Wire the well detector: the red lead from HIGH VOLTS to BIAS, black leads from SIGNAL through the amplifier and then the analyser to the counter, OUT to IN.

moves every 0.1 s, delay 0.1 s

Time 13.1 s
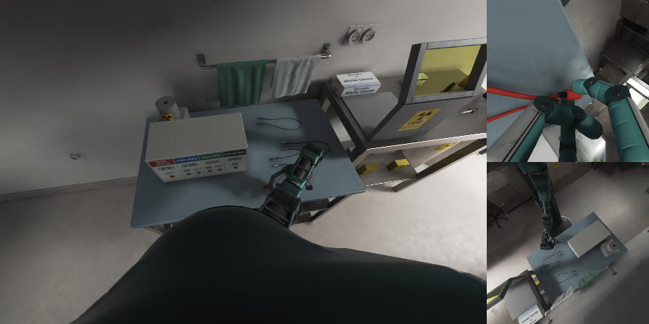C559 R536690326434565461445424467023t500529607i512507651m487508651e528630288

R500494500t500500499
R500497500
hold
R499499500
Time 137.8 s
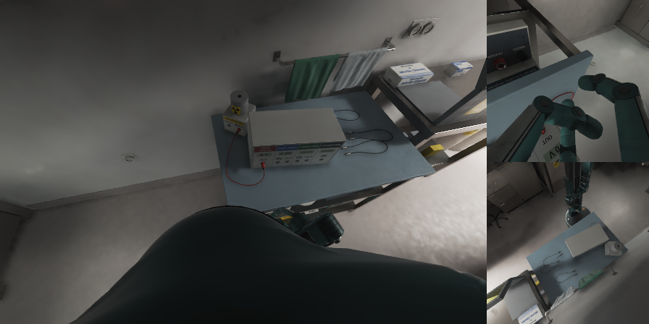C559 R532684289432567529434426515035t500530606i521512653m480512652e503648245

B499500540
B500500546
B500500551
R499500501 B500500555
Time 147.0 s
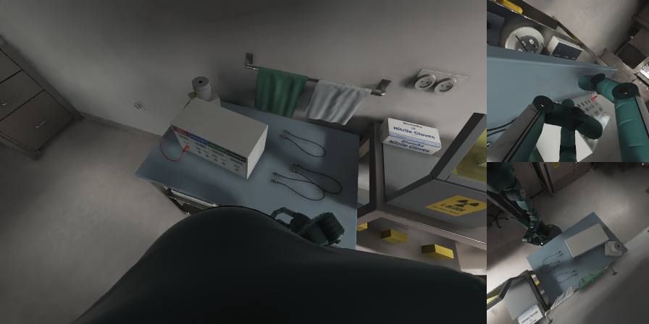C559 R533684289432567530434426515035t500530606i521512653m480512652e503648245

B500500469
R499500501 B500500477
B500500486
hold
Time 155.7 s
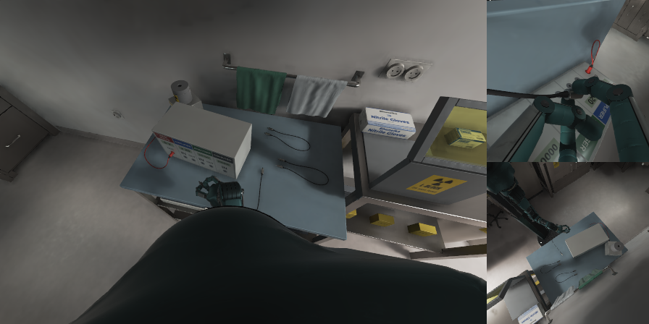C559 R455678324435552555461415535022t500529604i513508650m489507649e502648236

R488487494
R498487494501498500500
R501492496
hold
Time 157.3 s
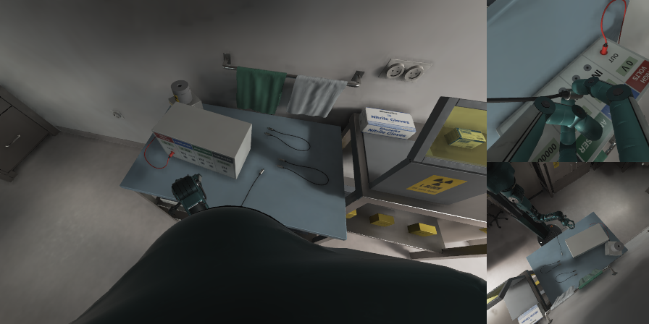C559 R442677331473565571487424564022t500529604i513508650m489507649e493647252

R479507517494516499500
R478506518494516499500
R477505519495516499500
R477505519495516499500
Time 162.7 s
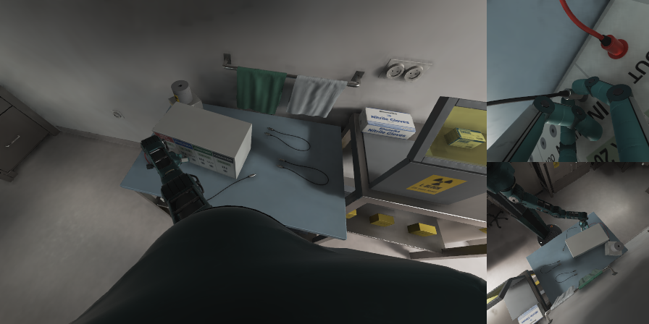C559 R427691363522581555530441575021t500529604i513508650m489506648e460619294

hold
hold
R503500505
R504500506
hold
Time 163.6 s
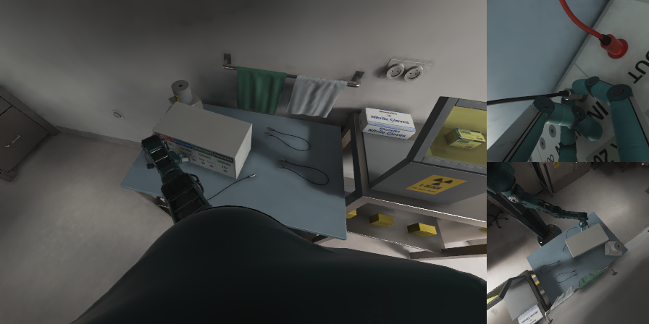C559 R427691363521581555530441575021t500529604i513508650m490506647e460619295

hold
hold
R505499507
hold
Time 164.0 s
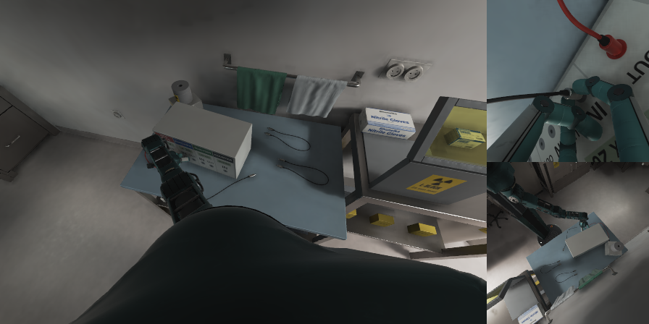C559 R427691363521581555530441575021t500529605i514508650m490506647e460618295

hold
R506500507
R507500506
hold
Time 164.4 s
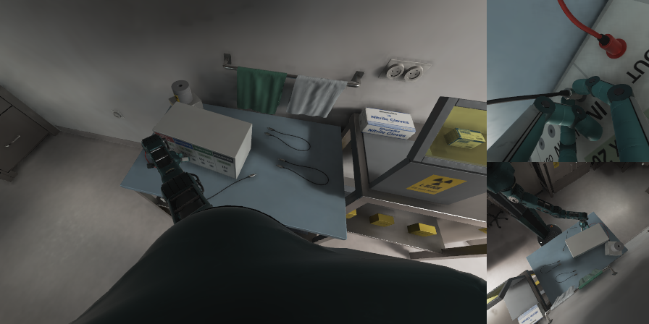C559 R428691363521581555530441575021t500529604i514508650m490506647e461619295

hold
R504500504
R502500501
R501500501
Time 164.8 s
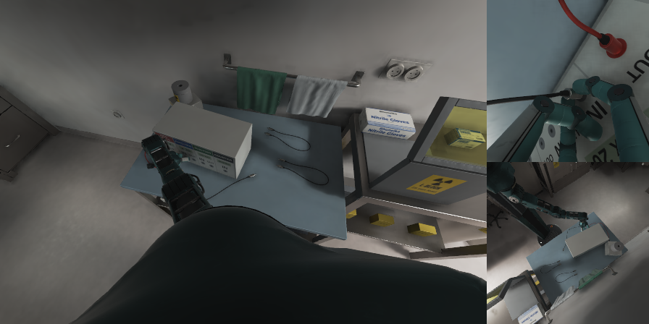C559 R427691363521581555530441575021t500529604i514508650m490506647e461620294

hold
hold
hold
Rt500500499i499500497m500500497
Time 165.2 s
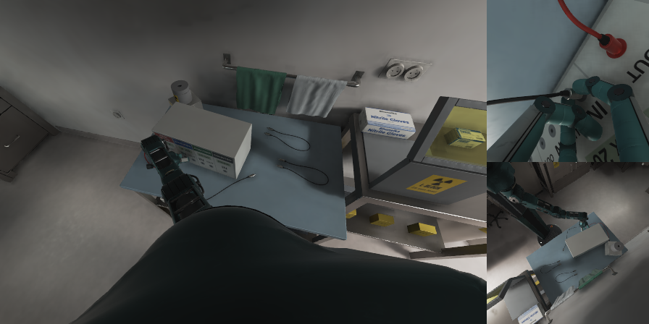C559 R427691363521581555530441575021t500529605i514508650m490506647e460619294

Ri509505498m491505498
hold
Rt500500501i509505498m491505498
Ri503502502m493504503
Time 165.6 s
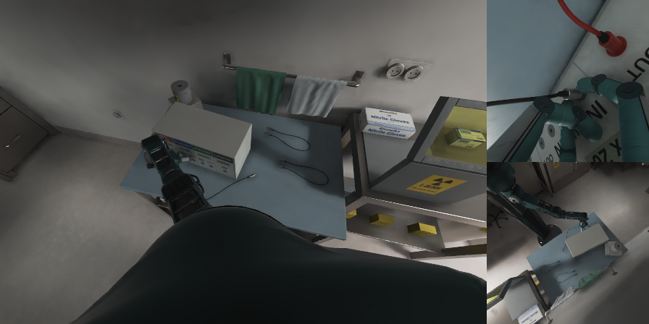C559 R427691363522581555530441575033t500529604i522512647m482510645e460619293

Rt500501502i498499503m499501504
Rt500501502i494497503m504498503
Ri496498503m504498503
Rm502499503
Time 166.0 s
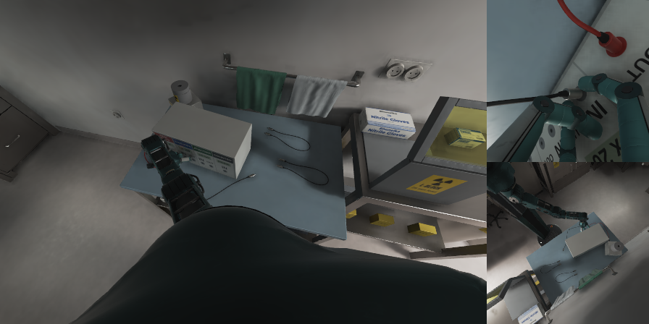C559 R427691363522581555530441575032t500530606i519511651m482511649e460619294

Rm499500503
hold
Rm500500501
R500500499
R498499496
R496499492
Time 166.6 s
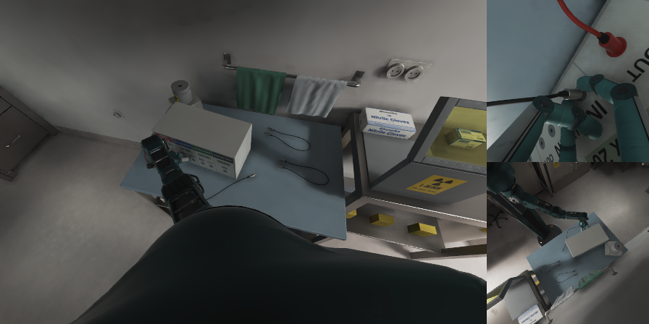C559 R427691362522581555530441575033t500530607i519511652m481511652e460620293

R496499491500499500500
R496499491500499499500
R495498491
R496498491500499500500
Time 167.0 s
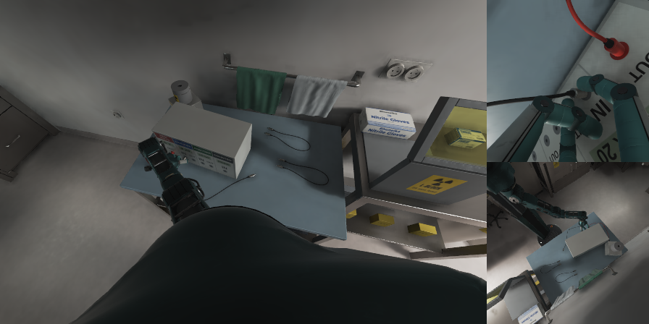C559 R425690359522580555529441575033t500530606i519511652m481511652e460622290

R498499494
hold
hold
hold
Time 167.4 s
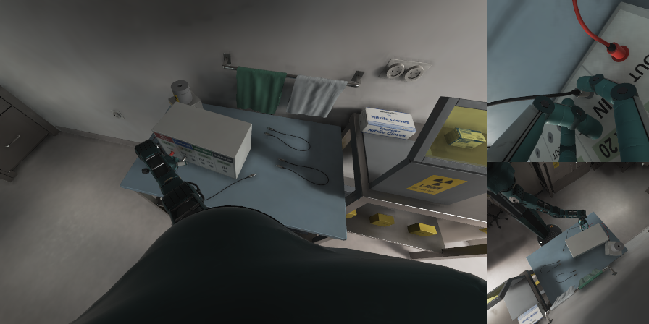C559 R424690356521581555529441575033t500530606i519511652m481511652e460624288

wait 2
Ri491495500m509495500
R500500500
Ri490494499m510494499
Ri492495498m508495498
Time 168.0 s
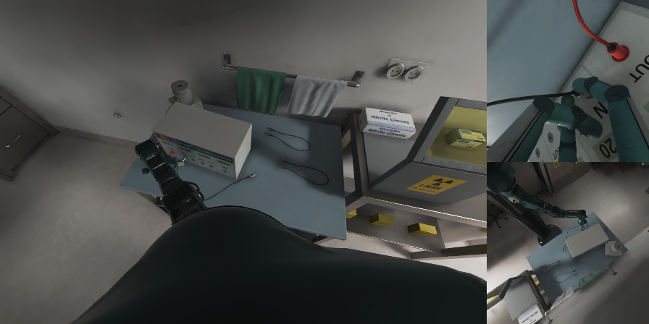C559 R424690356521581555529441575020t500530607i511506652m489506652e460624288

Ri494497499m505497499
Ri492496498m507496498
R500500500i489494496m510494496
Rt500499499i486492493m513493494
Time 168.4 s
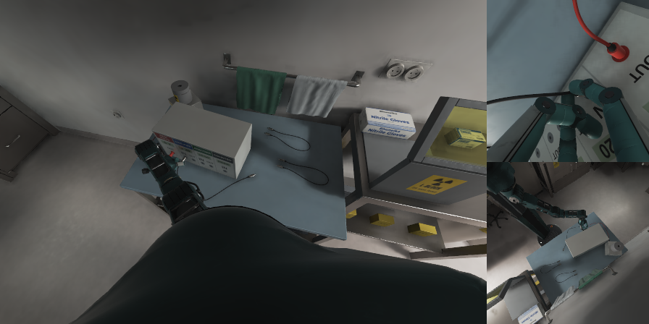C559 R424690356521581555529441575017t500530607i509505653m491505653e460624289

Rt500499498i484491491m515491492
Ri482490488m517490489
Rm517490488
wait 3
R501500500
R502500501
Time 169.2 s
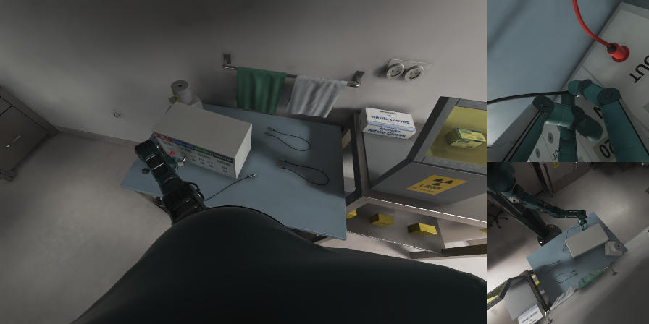C559 R424690356521581555529441575015t500529605i508505653m492504653e460624288

R502500502
R502500504
R503500506i496498497m503498497
R504500508i494497495m505497495
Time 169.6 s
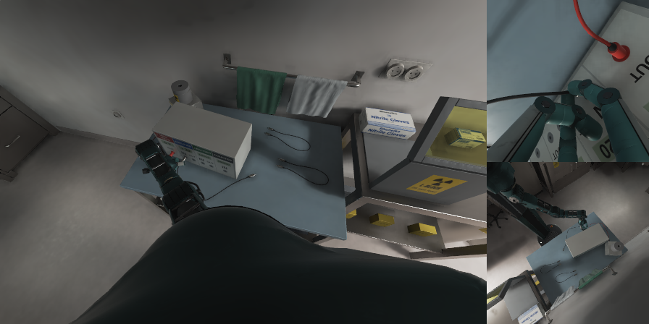C559 R425690357521581555529441576015t500529604i508505653m492504653e461623289

R505500510i493496494m506496494
R506500512i490494493m510494493
R506500513t500500501i488493493m512493493
R506499514t500501502i486492493m513492494
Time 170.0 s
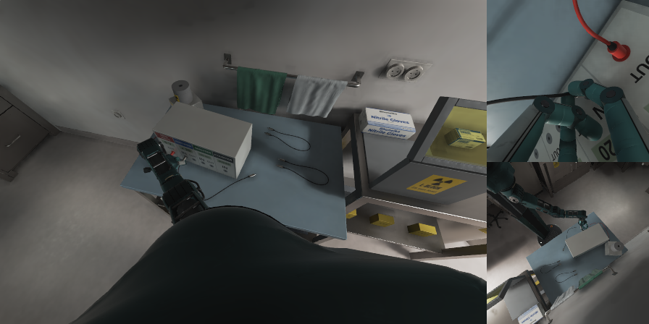C559 R426690359521581555528441576016t500529604i508505651m492505651e461622292

hold
hold
hold
hold
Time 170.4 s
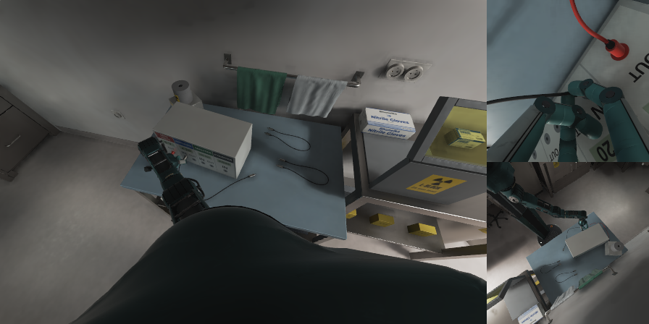C559 R426690360521581555528441576016t500530607i508505652m492505651e461622292

R503500507
R502500503
R500501500
R499501498
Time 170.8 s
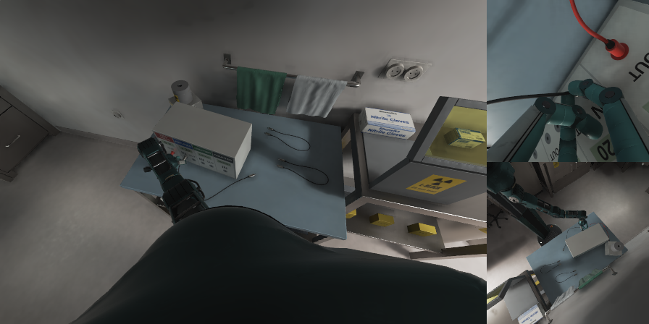C559 R425690358521581555529441575016t500530606i508505652m492505652e461623290

hold
R500501499
Ri495497498m505497498
Ri493496497m507496497
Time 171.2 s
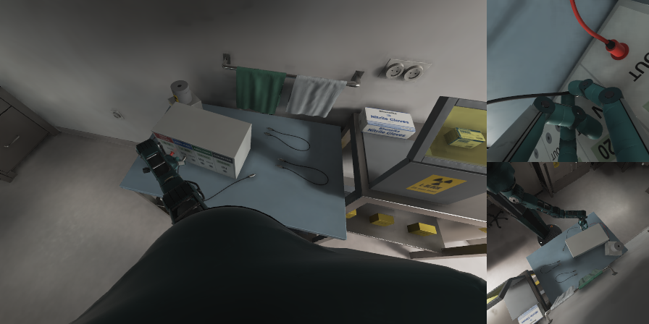C559 R425690357521580556529441575017t500530606i509505653m492505652e460623289

R500500499i505503499m495503499
Rt500499498i509505499m491505499
R500500500i509505499m491505499
Ri509505499m490506500
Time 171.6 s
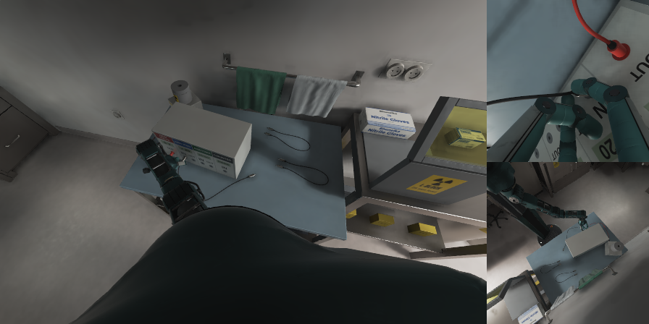C559 R425690357521581555529441575026t500529605i515509652m485509652e461623289

Ri506504501m494504501
Ri503502501m497502501
Rt500500501
hold
Rt500501502
R500500500
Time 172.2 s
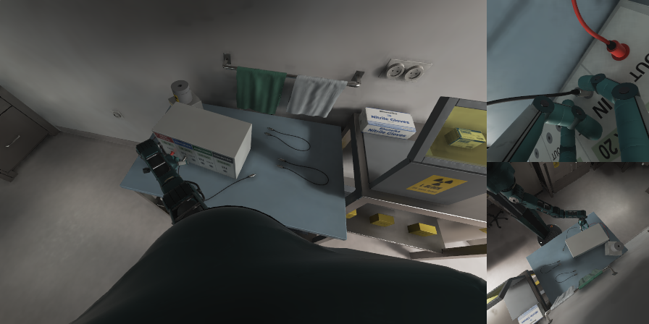C559 R425690357521581555529441575035t500530607i521512653m479512653e461623289

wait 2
R497484494
R495470486501499500500
R496481473503493501500
R502499463506488503500
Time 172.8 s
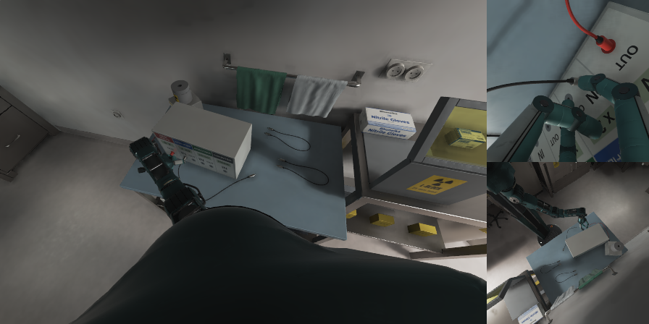C559 R423682351517580558526440575035t500530607i521512653m479512653e463629282

R515509461508486504500
R529510465509485504500
R541507473509487504500
R549503481509490503500
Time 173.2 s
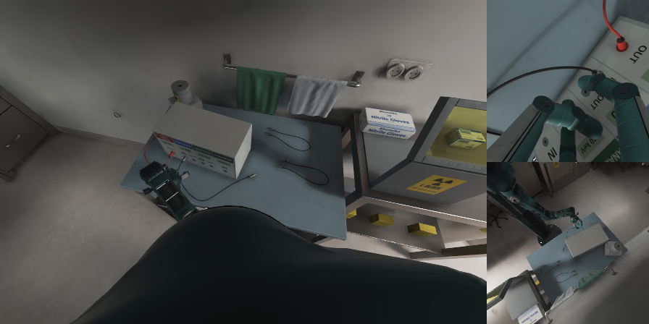C559 R434685337499572569515432571036t500530607i521512653m479512653e482644262

R551500486509492501500
R551498490508494500500
R552497493508496499500
R552496495508497498500
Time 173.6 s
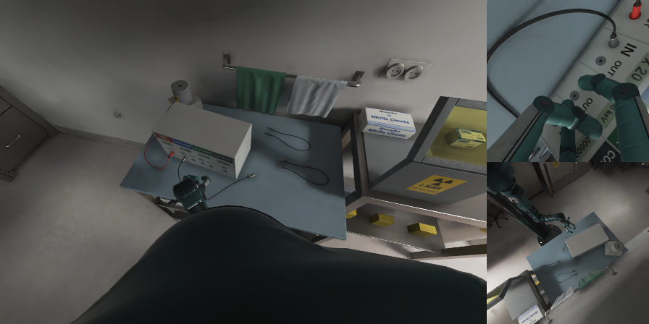C559 R457684332490563577509423564035t500530607i521512653m479512653e499648245

R552496495507497497500
R552497496506497496500
R552500497506497494500
R551503498505497493500
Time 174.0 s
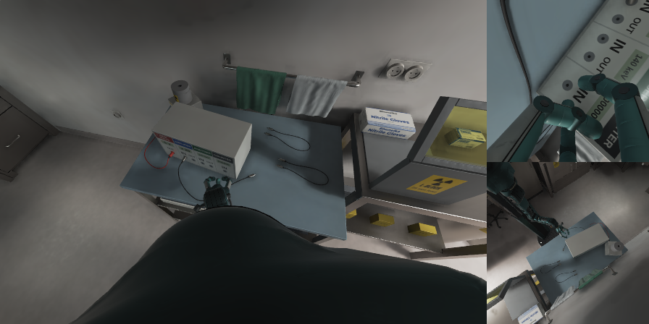C559 R480682331489556582501417556036t500530607i521512653m479512653e503647231

R550508501503496492500
R549513506501494492500
R545519514498491492500
R539522522495488494500
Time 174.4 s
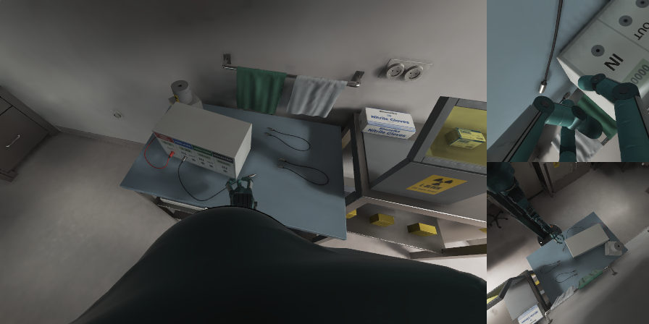C559 R501688334487555582486417554035t500530607i521512653m479512653e498647231

R529520530494486496500
R519514534493484499500
R508505534493484501500
R501498532494485501500
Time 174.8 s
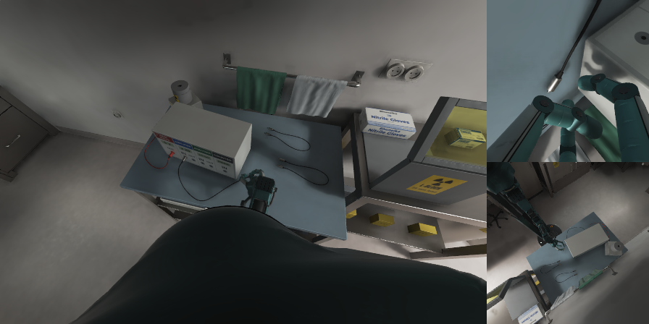C559 R509694347470563572471422556035t500530607i521512653m479512653e502647253

R497495526496488501500
R496494519497491501500
R497496510498495501500
hold
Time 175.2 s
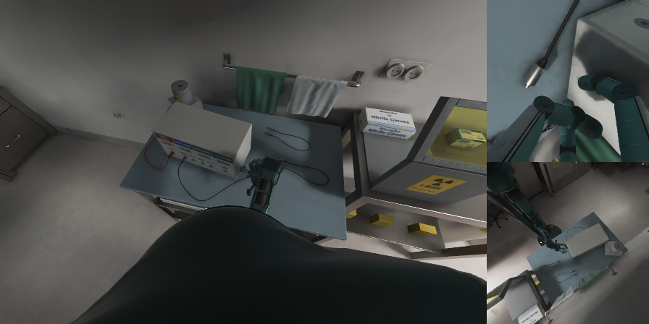C559 R508692356459565564464424555035t500530607i521512653m479512653e506645265

hold
hold
Ri491495500m509495500
Ri491495501m509495501
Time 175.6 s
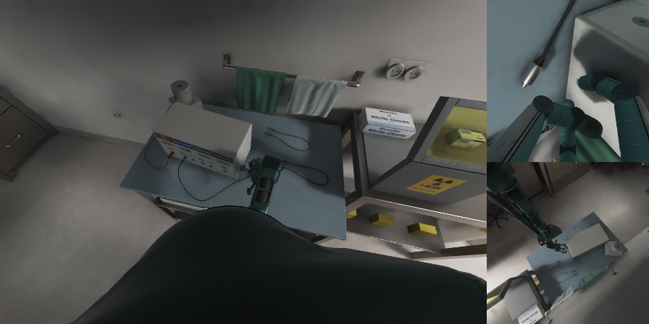C559 R508692356459565564465424555033t500530607i519511653m481511653e506645266

Ri491495501m509495501
Ri492495499m508495499
hold
hold
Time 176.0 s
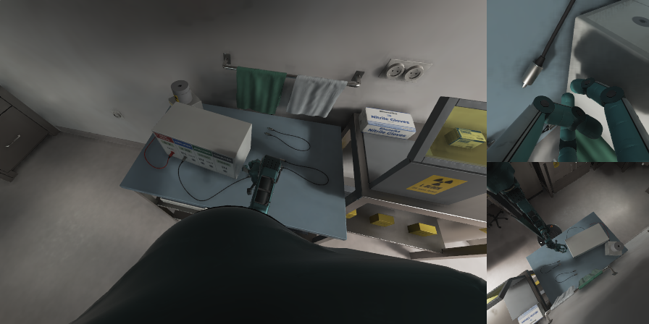C559 R508692356459565564465424555017t500530607i508505653m492505653e506645266

hold
hold
Rt500500499
Rt500499498
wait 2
R500509500
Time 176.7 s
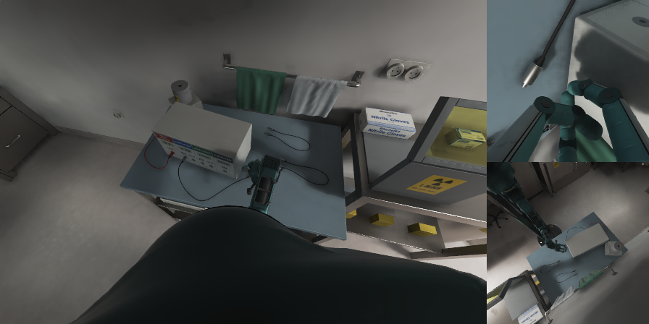C559 R508692356459565564465424555015t500529605i508505652m492505652e506645266

R500519500t500500501
R500520500t500501502
R500516500
R500512500
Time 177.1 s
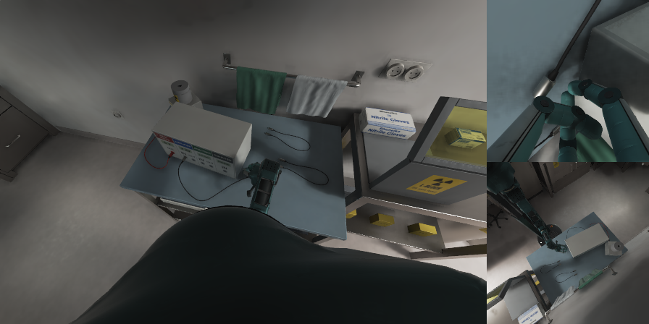C559 R508700356459565564465424555016t500530607i508505652m492505652e506645266

R500508498
R500503488499500499500t500499498
R499503475497500499500i499499500m501499500
R498503469497500499500i498499500m502499500
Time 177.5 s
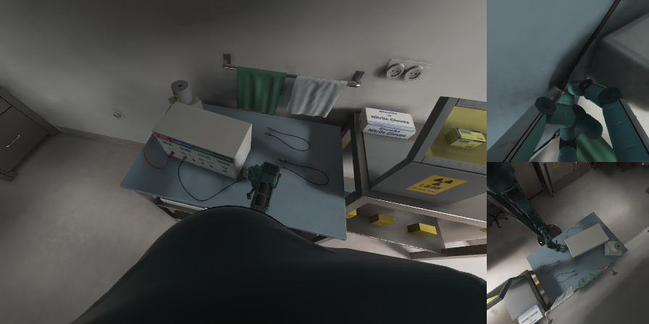C559 R508701351460566563464425556016t500529605i508505653m492505653e505646262

R498503468497500498500i497498500m503498500
R496503468i496498499m505497498
R493503469497500499500t500500501m506497497
R491503469496500499500i496498497m505497496
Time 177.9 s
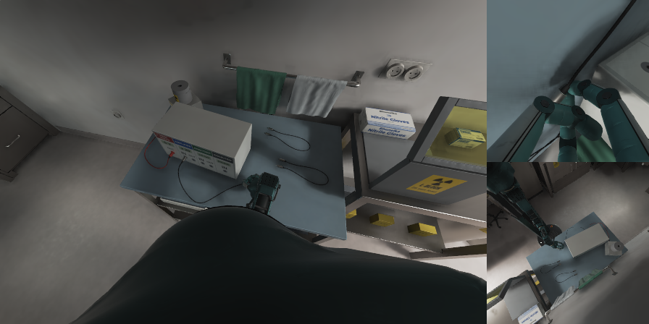C559 R507701339461568562463427557014t500529605i507504653m493504653e502648250

R490503469496500498500t500501501i500500499m500500499
R490503469t500501501i501501499
R490502472497499499500
R494498482t500500499
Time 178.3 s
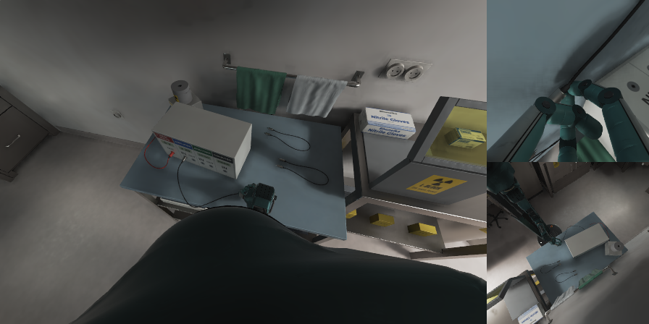C559 R503701326463571560462430560016t500530606i508504652m491505653e498648239

R497493493t500499498i501500501m503498499
R500485499i500500501
R500480500m501499500
R500479500t500500501i499499500
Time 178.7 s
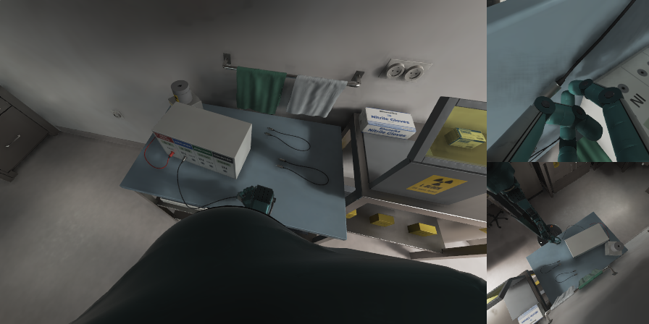C559 R502694324462572559461430560015t500529604i508505653m493504653e498648238

R500482500
R500490500t500500502
Rt500500501m500500499
hold
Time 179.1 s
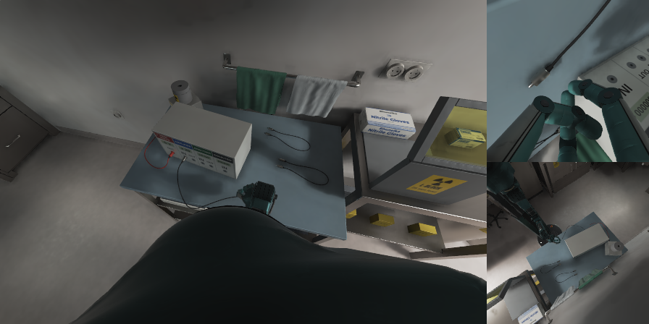C559 R502691324462572559461430560015t500529606i508505653m493504653e498648239

hold
R512490508503503499500t500500498
R524480515505506498500
R530474518507508497500m500500501
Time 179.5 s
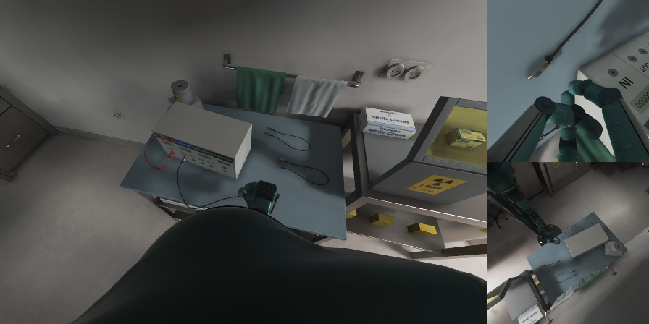C559 R508686328466570563463429559015t500529605i508505653m493504652e499648242

R533472517507509497500
R535471515507509497500t500500501
R535471512507508496500
R536470510508508496500t500500502
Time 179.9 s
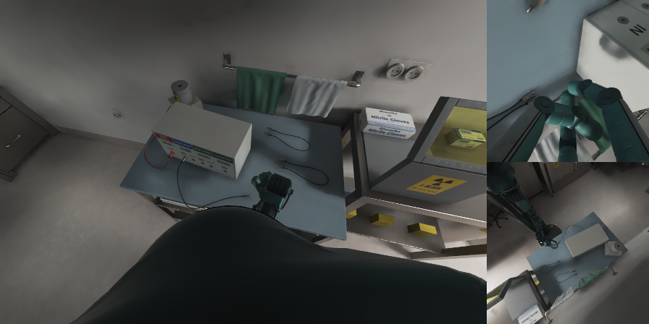C559 R525672335480563575467423555015t500529605i508505653m492505653e502648247

R536470508507509496500m501500499
R536470505507509495500
R536470503507509495500
R536469500507509495500t500500499
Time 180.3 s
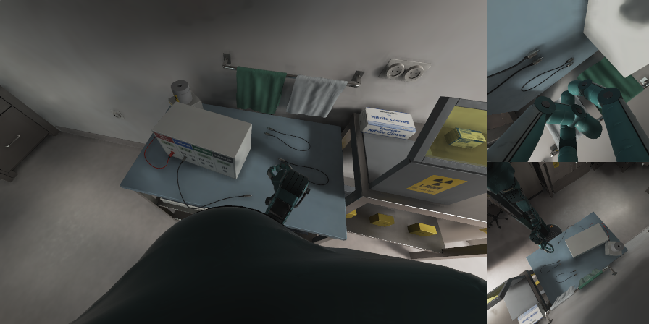C559 R539660337492556582469420551015t500529607i508505653m492504652e506647253

R536469498506509495500t500500498
R533471496506508495500
R530474495505507495500
R525478494504506496500
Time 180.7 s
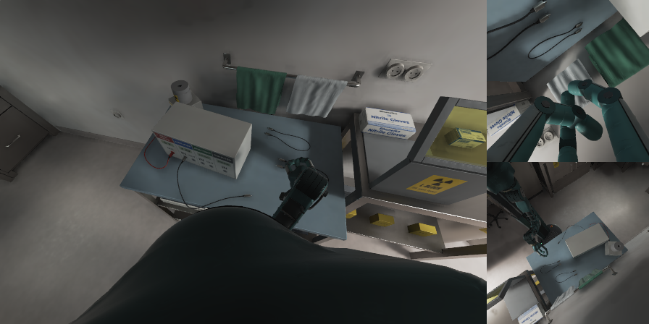C559 R555647336506549587469418548015t500529605i508505653m492504652e511646256

R519482494504505497500t500500501
R514486496503504497500t500500502
R511489497502503498500
R506494498501502499500
